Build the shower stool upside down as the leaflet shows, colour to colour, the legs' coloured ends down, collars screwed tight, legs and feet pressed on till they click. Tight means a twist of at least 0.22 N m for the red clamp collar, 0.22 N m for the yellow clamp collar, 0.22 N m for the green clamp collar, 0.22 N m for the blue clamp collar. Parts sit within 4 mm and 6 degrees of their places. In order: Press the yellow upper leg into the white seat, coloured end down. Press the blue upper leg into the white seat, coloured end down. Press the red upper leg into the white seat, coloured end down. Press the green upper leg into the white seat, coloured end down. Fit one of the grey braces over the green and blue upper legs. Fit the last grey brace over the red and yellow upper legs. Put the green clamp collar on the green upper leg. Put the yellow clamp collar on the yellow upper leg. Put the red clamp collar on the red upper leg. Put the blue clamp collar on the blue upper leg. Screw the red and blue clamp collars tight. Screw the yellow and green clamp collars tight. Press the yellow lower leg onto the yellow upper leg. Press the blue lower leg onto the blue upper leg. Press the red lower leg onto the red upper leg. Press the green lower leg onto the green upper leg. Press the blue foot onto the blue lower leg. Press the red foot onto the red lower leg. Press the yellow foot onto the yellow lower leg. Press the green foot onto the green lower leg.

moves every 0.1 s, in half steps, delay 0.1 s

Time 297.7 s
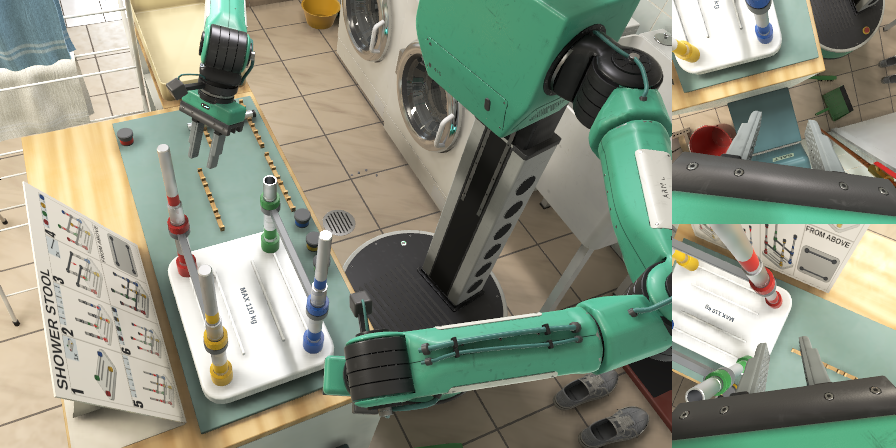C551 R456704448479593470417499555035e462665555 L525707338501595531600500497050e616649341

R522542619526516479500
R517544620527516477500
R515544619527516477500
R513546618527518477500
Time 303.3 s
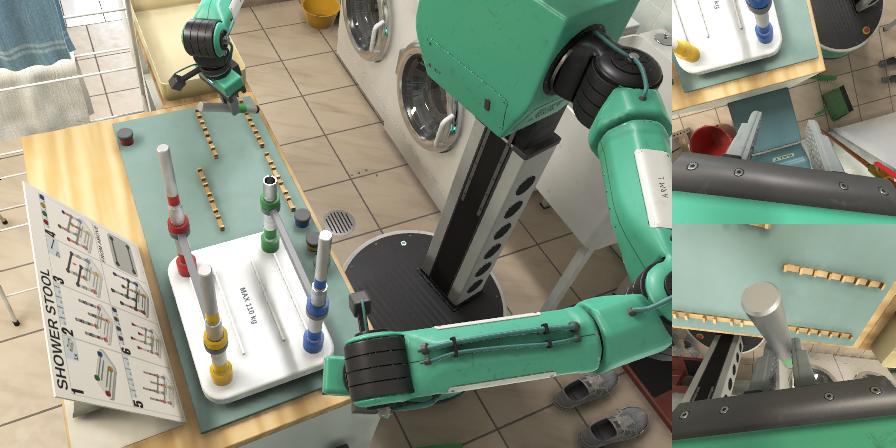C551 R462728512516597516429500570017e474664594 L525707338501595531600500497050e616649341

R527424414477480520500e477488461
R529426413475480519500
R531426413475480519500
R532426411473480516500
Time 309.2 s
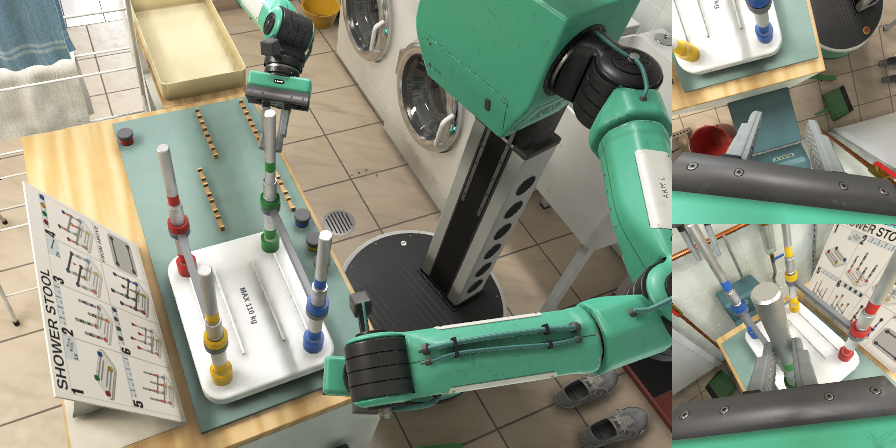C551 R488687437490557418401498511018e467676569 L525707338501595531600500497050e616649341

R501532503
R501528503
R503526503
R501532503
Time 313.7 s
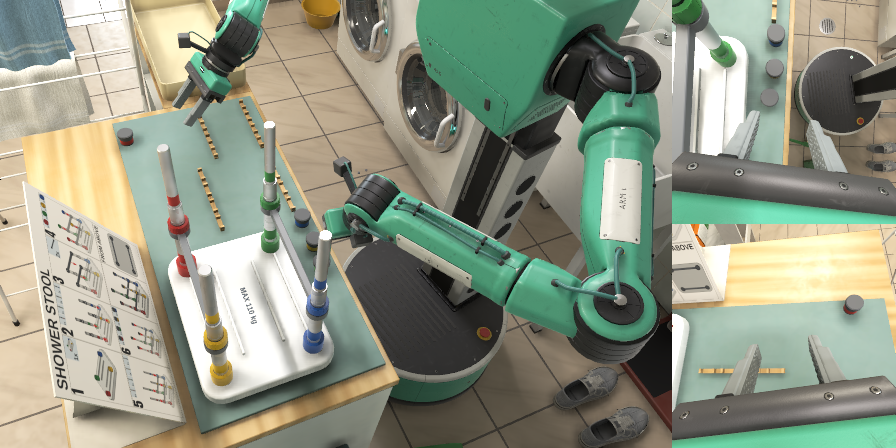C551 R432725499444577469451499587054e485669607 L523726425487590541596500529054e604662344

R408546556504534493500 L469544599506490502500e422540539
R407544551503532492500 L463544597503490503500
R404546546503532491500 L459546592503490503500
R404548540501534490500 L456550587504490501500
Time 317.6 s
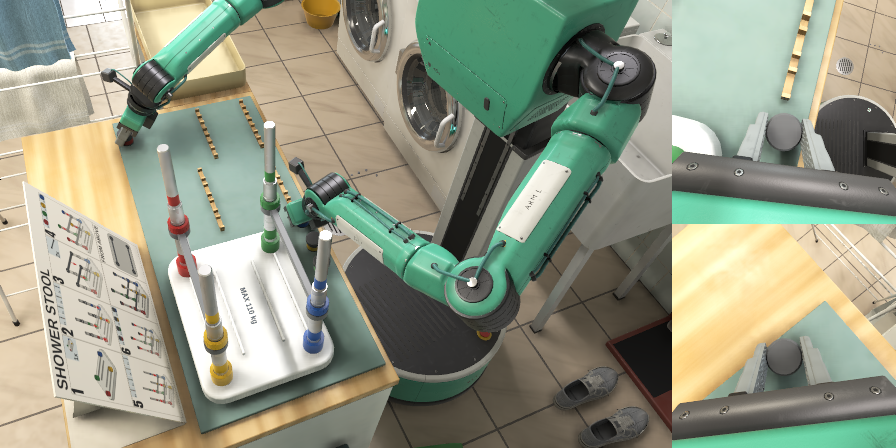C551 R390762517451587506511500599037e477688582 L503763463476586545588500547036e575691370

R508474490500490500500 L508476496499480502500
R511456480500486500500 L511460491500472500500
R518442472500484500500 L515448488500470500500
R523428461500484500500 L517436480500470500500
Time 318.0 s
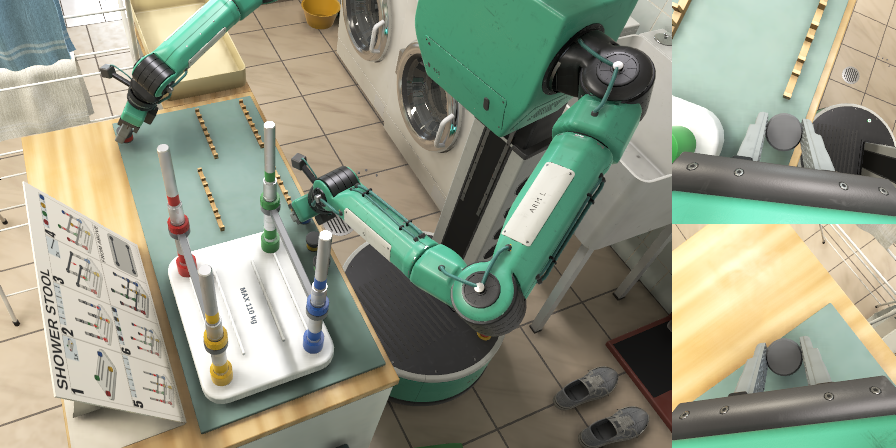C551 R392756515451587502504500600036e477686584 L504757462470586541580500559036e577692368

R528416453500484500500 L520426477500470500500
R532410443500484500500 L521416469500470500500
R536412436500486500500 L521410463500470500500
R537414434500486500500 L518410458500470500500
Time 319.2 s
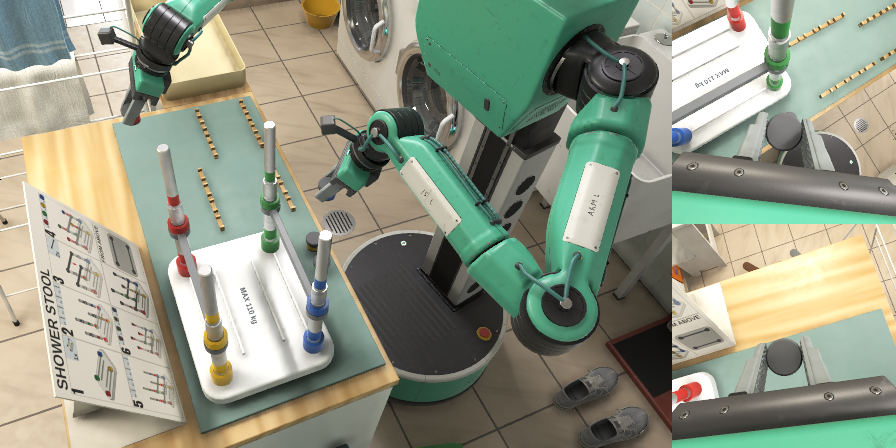C551 R413706476453587486471500596036e468674574 L512706434451586515528499596036e592673351

R541424427500486500500 L506420437498470499500
R543424428500484500500 L505420434498470499500
R542424430500484500500 L505422434500470500500
R543424428500486500500 L506422432500470500500
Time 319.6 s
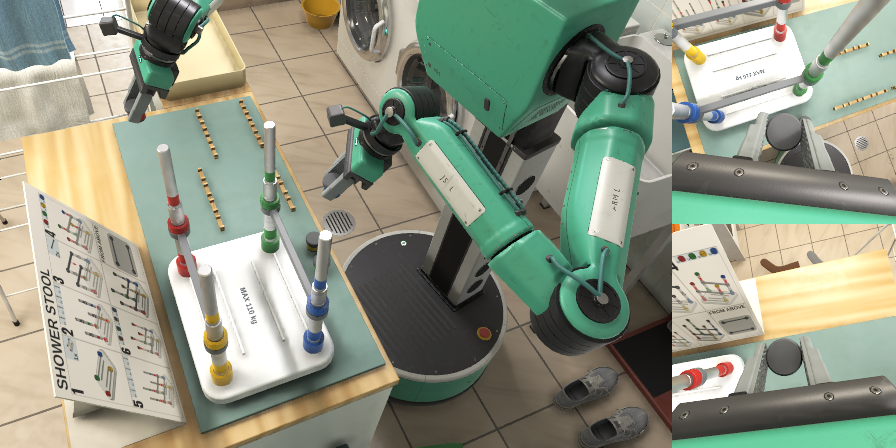C551 R421691462454587481461499592036e463669562 L513690421450586504507500600036e595663347

R542426425500486500500 L504424430500470500500e524452485
R542428425500484500500 L501426429499470502500e523452487
R542430425500484500500 L497430427499470502500
R544432424500486500500 L496436425498470499500
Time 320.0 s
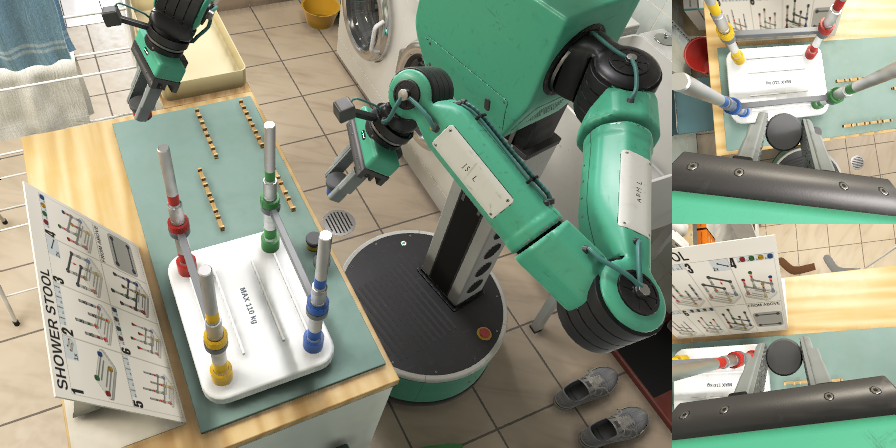C551 R430676446457587477451499587036e460663548 L513674406450586493485499599036e601653344

R547434423500486500500 L494446424498470499500
R544448424500484500500e503476421 L492460428500470500500
R544466426500484500500e508488427 L489476431499470502500
R538484437500486500500 L489488439499468502500
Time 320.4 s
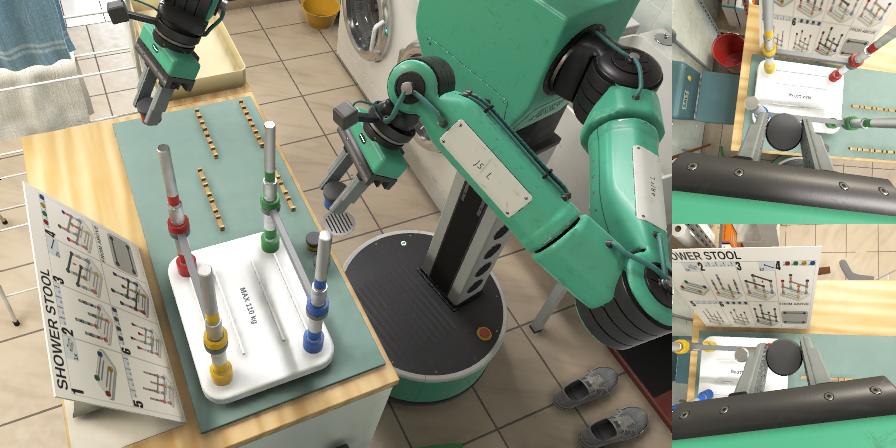C551 R439664430460587473442499581036e460656532 L511665390453586482464499593036e604647343

R530496447497486501500 L489496450498470499500
R523508463497484501500 L493504464498470499500
R516514478500484500500 L493512477498470499500
R509512491500490500500 L497512489500478500500
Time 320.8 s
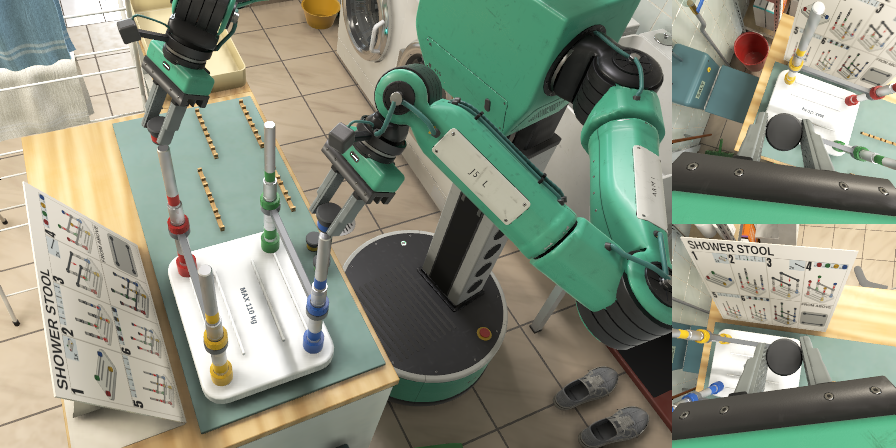C551 R445664420462587468433498575036e461655523 L509665379458586472444500583036e604646343

L499504497
hold
hold
hold
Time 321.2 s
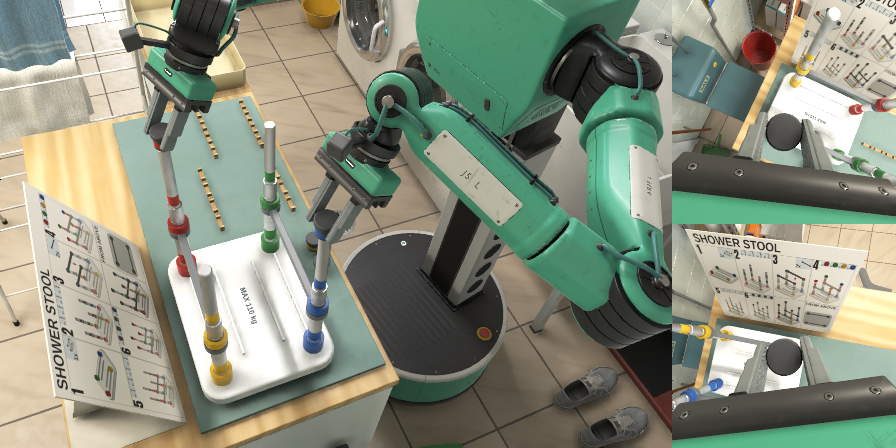C551 R445666419463587467431499573036e462656522 L508666378460586469439500579036e602647343

hold
hold
R500498506 L500498506
R500498506
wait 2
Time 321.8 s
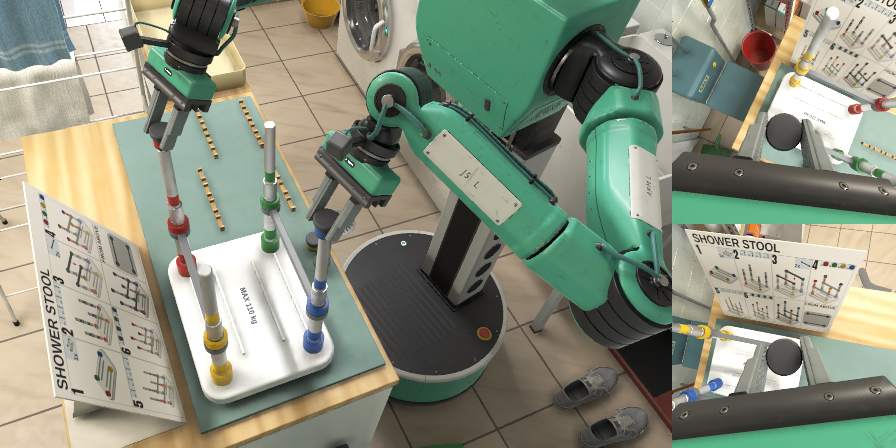C551 R445666419463587467431499573036e461656523 L508666379460586469439500579036e602647344

L503498503
hold
R500500500501498498500 L503506503
R499504497499498497500 L505512504
R499504497 L506516502
R500504500 L504514501
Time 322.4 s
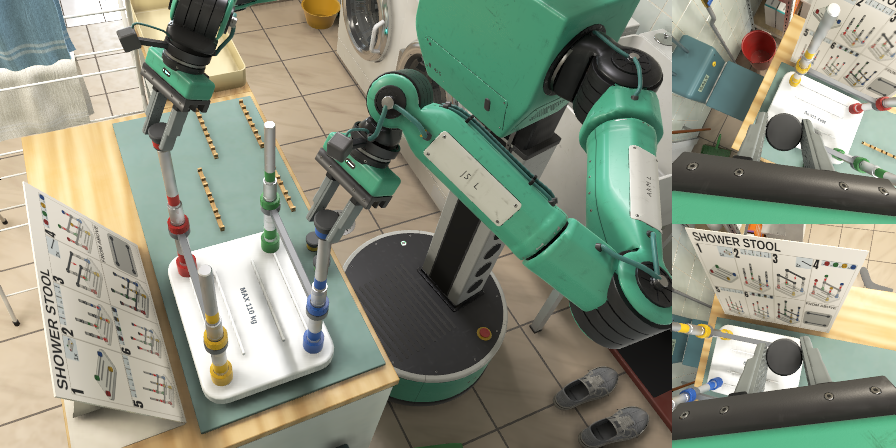C551 R445666419465587467431499572036e462656522 L509668379460586469439500579036e602648343

R501506503 L501508503
R503510503
R503508505
hold
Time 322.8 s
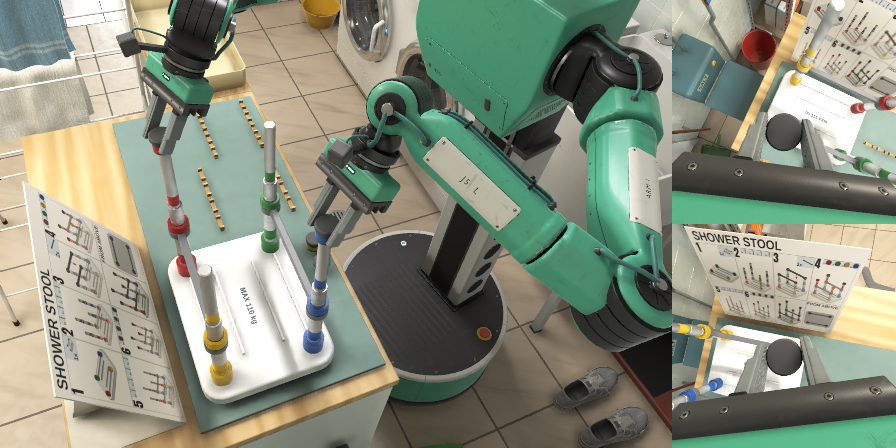C551 R445668418465587466431500572036e462657523 L509670379460586469439500579036e603649343

hold
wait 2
L501512503
L502526501
L502532501
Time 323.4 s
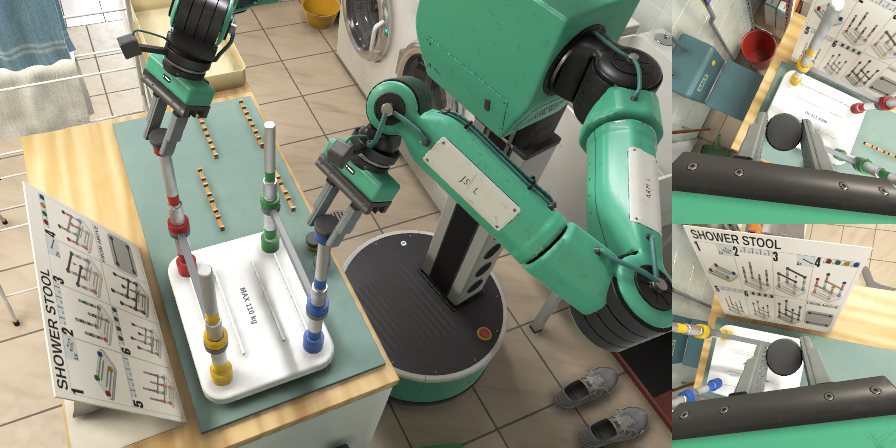C551 R445668419465587466431500572036e462658523 L509671379460586469439500579036e603649343

L502528501
L503526503
L501532503e502510501
L499532502
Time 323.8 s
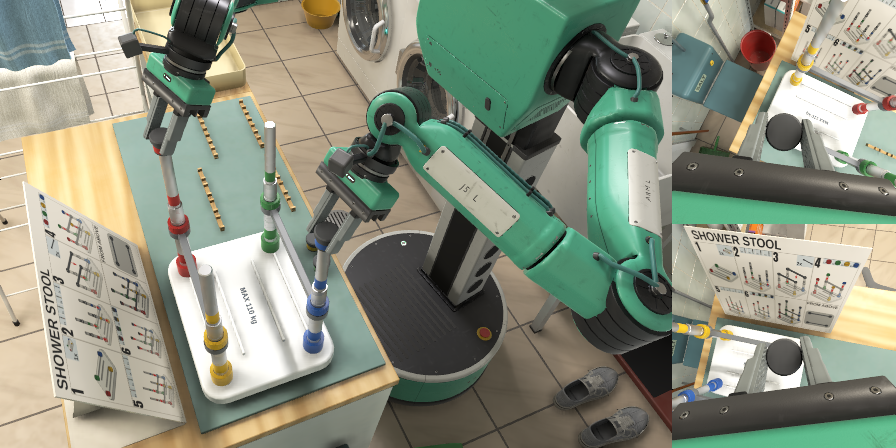C551 R445668419464587466431500572036e462658523 L509674379459586469439499579036e604652343

L501530503
L501514503
L501500503
L501496503
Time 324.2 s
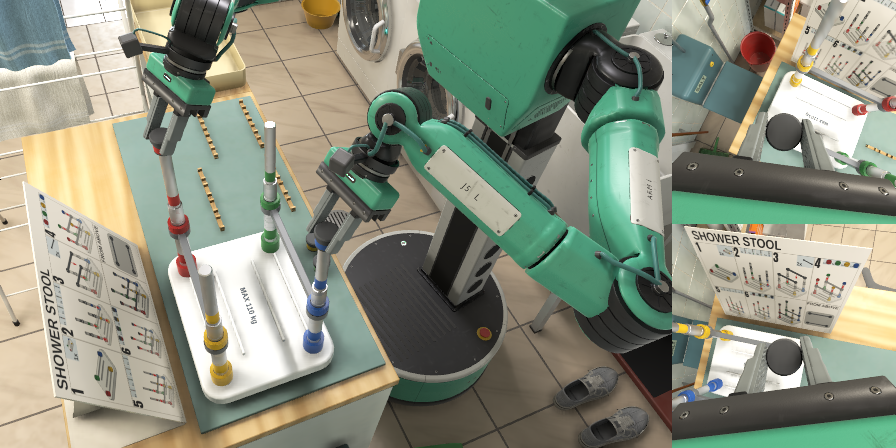C551 R445668419464587466431500572036e462658523 L509674379459585469439499579036e604651343

hold
hold
hold
R501512503 L503496503500500500512
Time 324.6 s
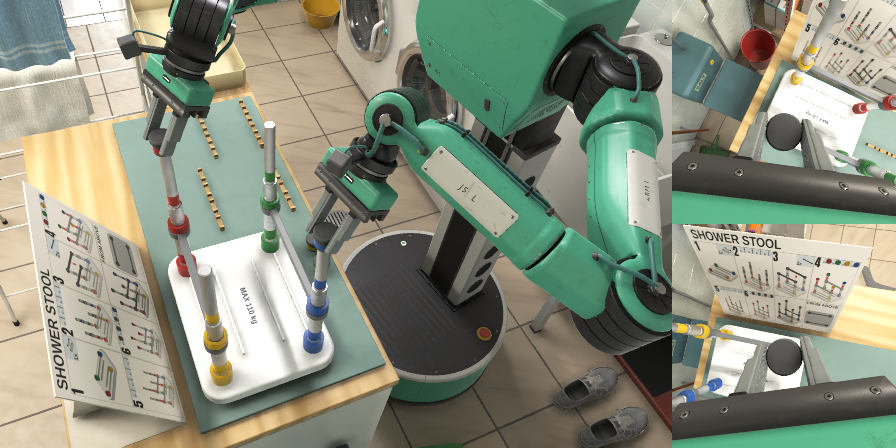C551 R445668419465587466431500572036e462658523 L509674379459586469439499579036e604651343

R501526503
R501534503
R501530503
R503528503
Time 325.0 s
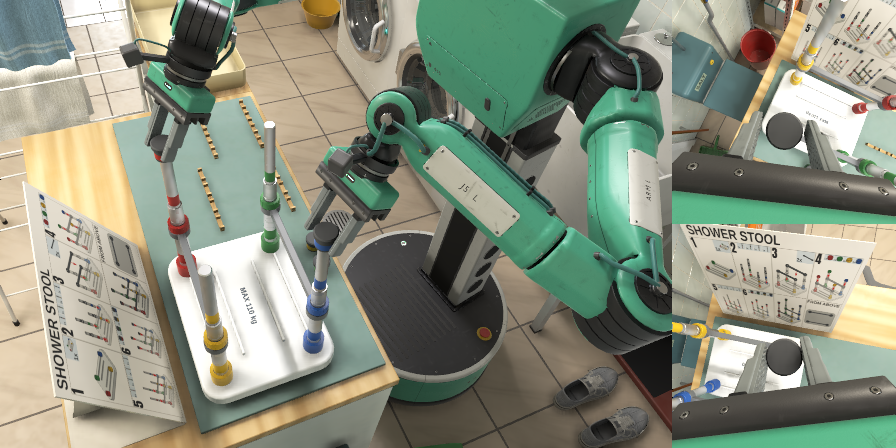C551 R444672418464587466431500572036e462660524 L509674379459586469439499579048e604651343

R501532503
R499534502
R499532502
R501514503 L497498501
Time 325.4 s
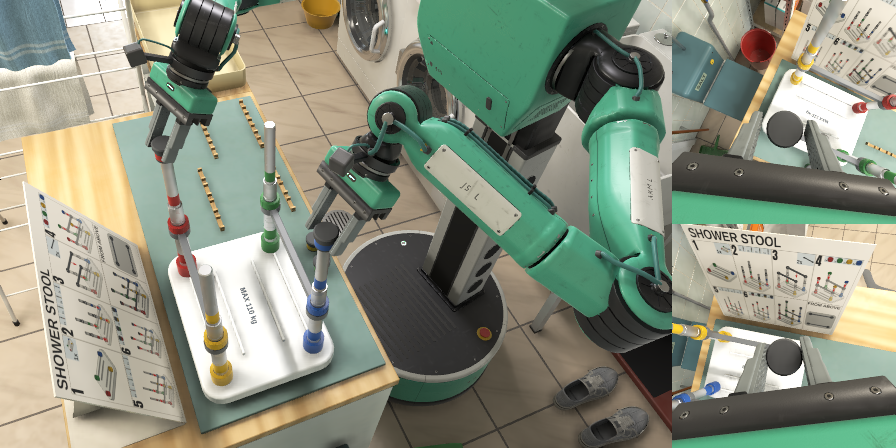C551 R445673419463586465431500572036e462660525 L509674379459586469439499579048e604651343

R501500503e502502488
R501496503
R503494503503498499500
R503494503
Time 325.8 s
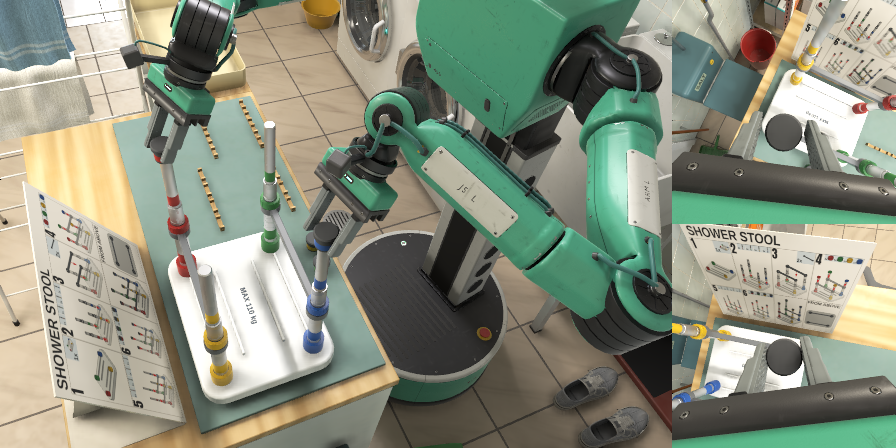C551 R444673418464587466431500572036e462660524 L508674379460586469439499579048e604651343

hold
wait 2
R501498503500500500500
hold
hold
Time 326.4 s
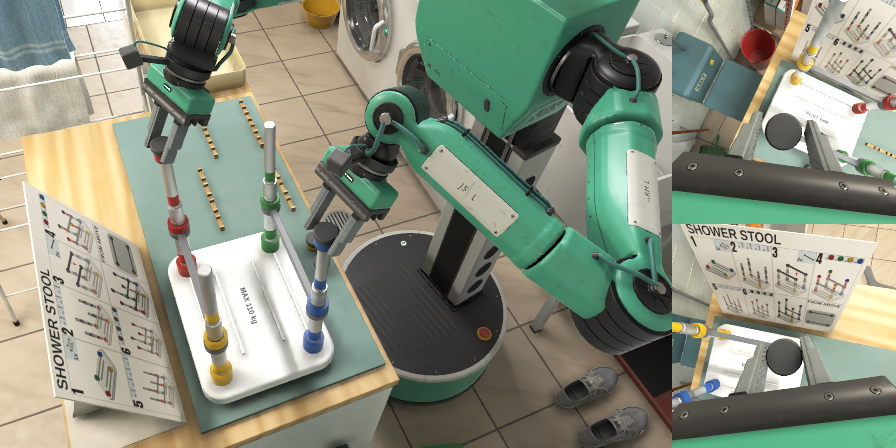C551 R444673418465587466430500572036e462660524 L509674379459586469439499579048e604651343

hold
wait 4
R501498503500500500512 L512496508500500500506
L523496518500502500500
L534502532500516500500
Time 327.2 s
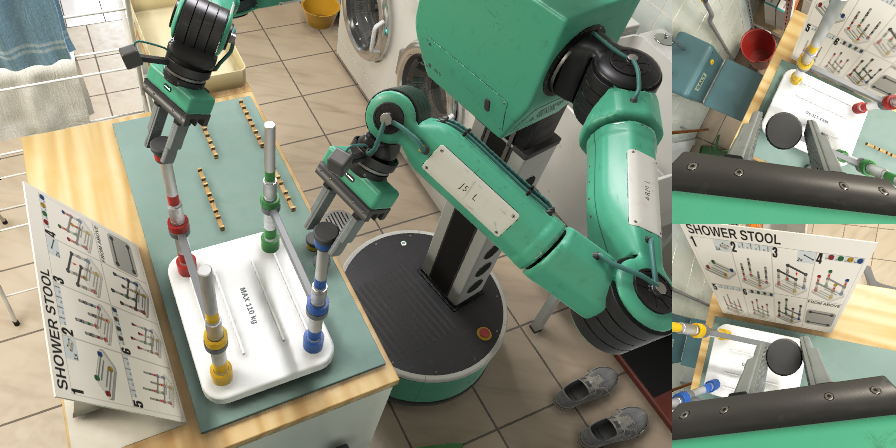C551 R444673418465587466430500572040e462660524 L509674379460586469439499579055e604651343

L540512545500530500500
L544524557500538500500
L545536568500540500500
L538554576500540500500
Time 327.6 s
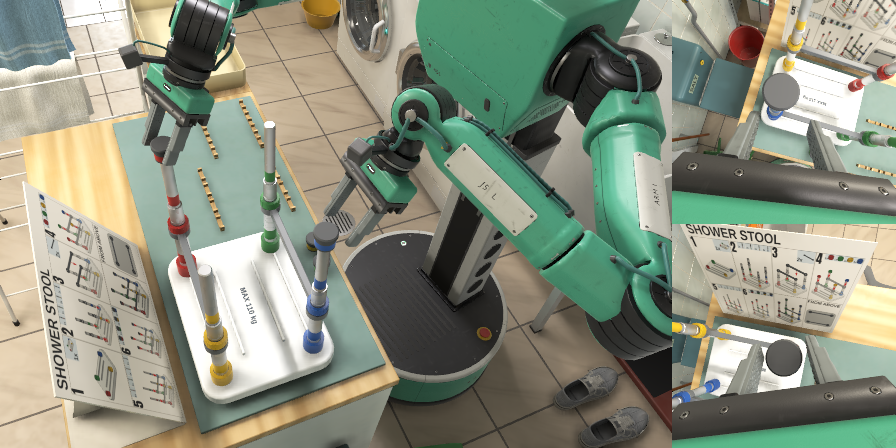C551 R444673418465587466430500572048e462660524 L517676388455586477454499589054e610653342

L529566577500540500500
L518576578501540498500e503534505
L513578576500540500500
L506580576500540500500
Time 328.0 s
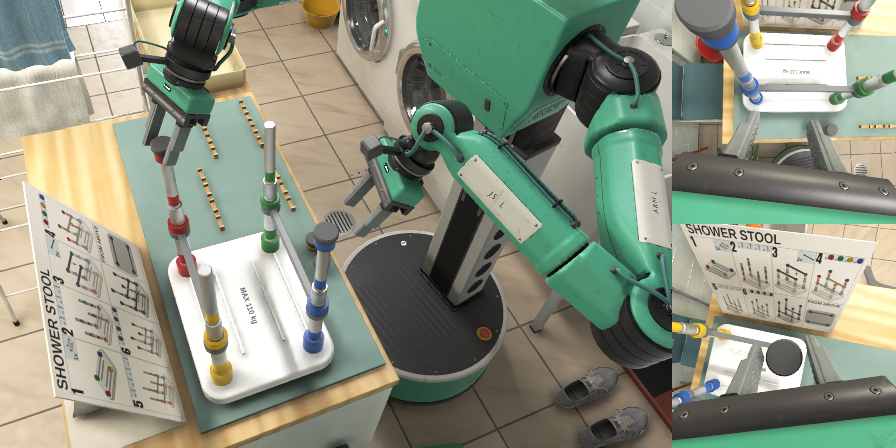C551 R444673418465587466430500572048e462660524 L523689403450586491481500598054e613660342

L503580575500540500500
L494582574500540500500
L491584571500538500500
L487584570500538500500
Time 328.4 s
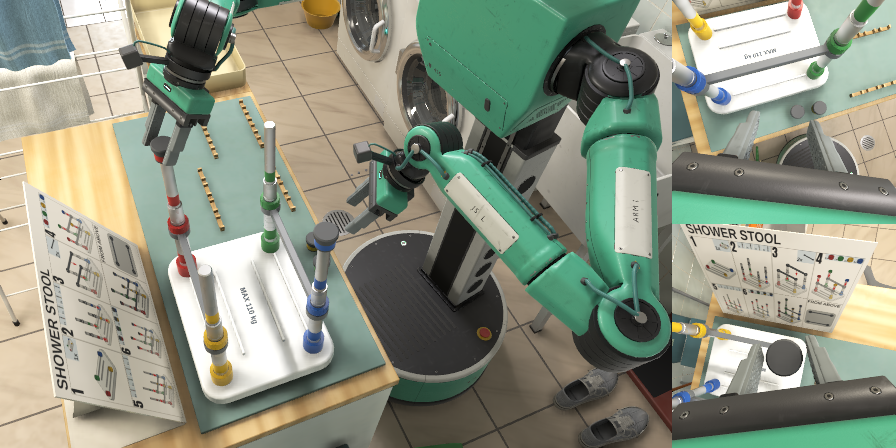C551 R444673418465587466430500572048e462660524 L523706418449586505510500600054e610669345

L485582569500540500500e468540521
L480582567500540500500e463536522
L473582563500540500500e460534525
L468584557500540500500e457534528
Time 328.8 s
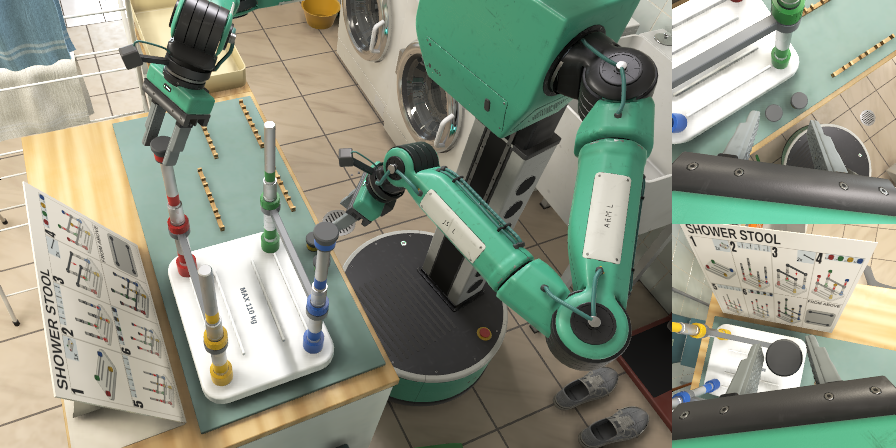C551 R444673418465587466430500572048e462660524 L520724432453586518537500593054e604679349

L466582552500538500500e455528527
L466572544500538500500
L472558535500538500500
L480542523500540500500
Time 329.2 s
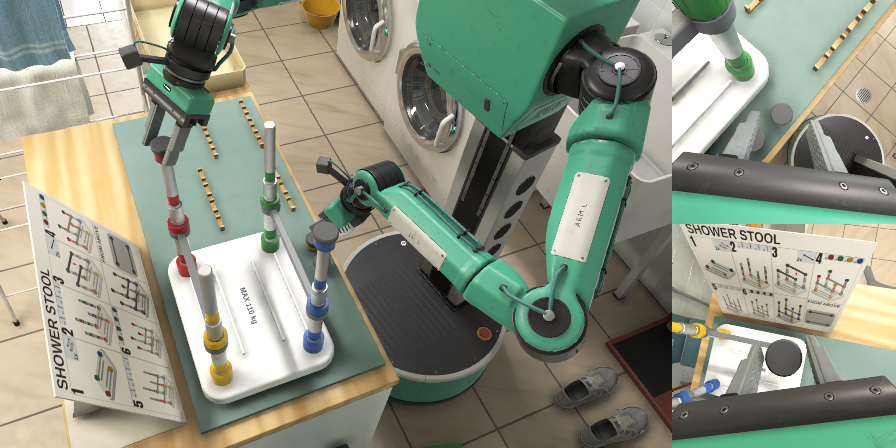C551 R444673418465587466430500572048e462660524 L513741443460586531562501579054e594685355

L486528516500536500500
L491514508500524500500
hold
hold
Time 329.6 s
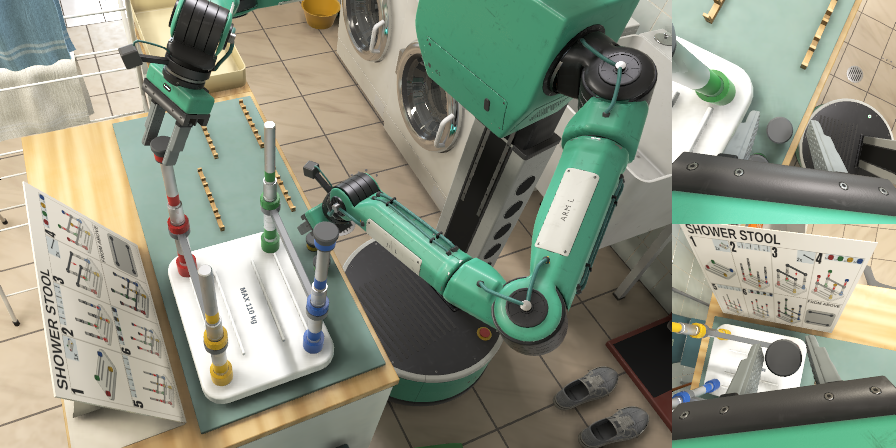C551 R444673418465587466430500572048e462660524 L509748447469586539579501562054e588684358

hold
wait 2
R504498501 L504500499
hold
hold
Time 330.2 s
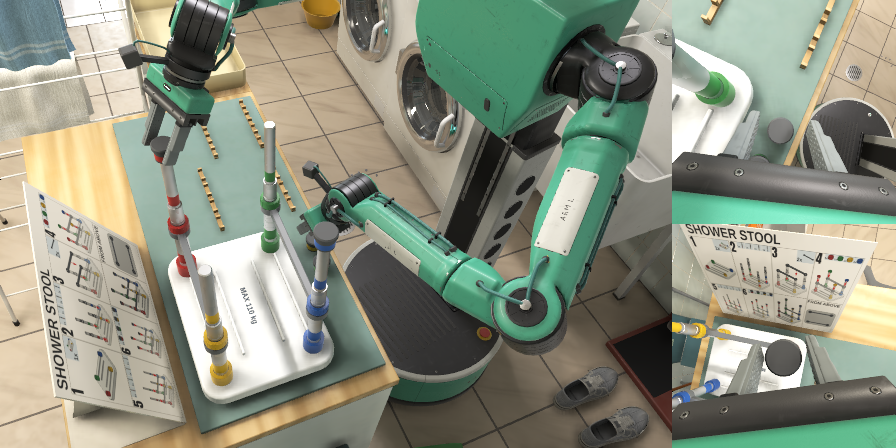C551 R444673419465587466430500572048e462660524 L509748446469586540579501561054e588684357

hold
R502498501 L502538501
L502574501
L502576501
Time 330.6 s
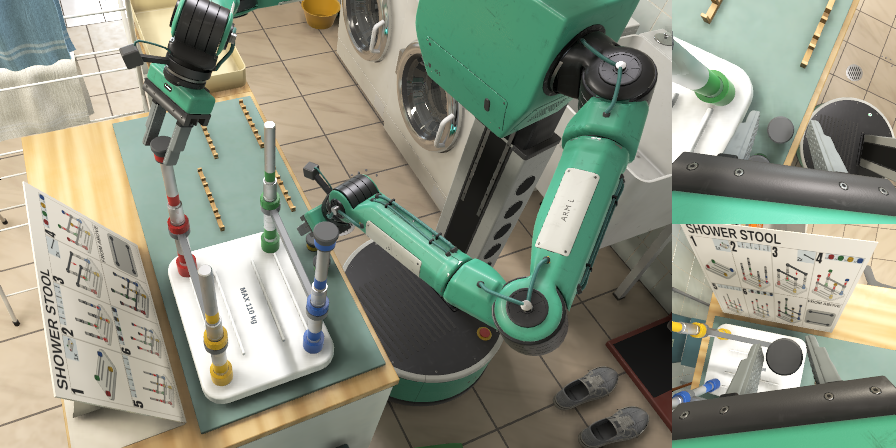C551 R445673418465587466430500572048e462660523 L509751446469586540579501561054e589685358

L500550500e501520511
L502524501e499506504
hold
hold
